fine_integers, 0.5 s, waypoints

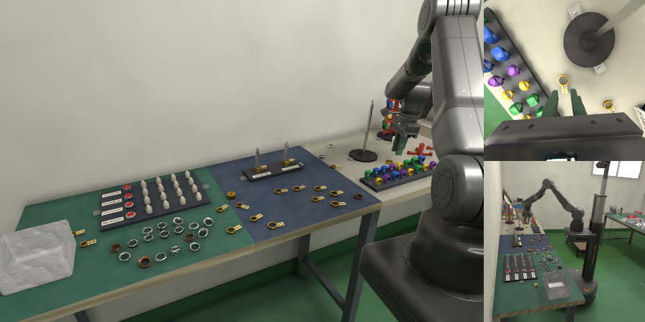R 577 -329 855, 2 9 -100, 96 -29 0, 24. Base. Camera -235 500 1358, 86 -23 -47, -27 -96 -3
57688,-32891,85513,-24803,-18329,-1110,2377,0,0,0

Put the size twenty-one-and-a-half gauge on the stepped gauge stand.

57542,-33529,83765,-24840,-18370,-1098,2377,0,23,0
